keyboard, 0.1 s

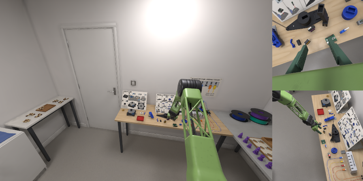R 446 840 976, 18 82 54, 95 -1 -31, 66. Base. Camera 970, 0 42 91, 100 0 0

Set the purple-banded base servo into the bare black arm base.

> d4 f12 w21 i2 e1 l1
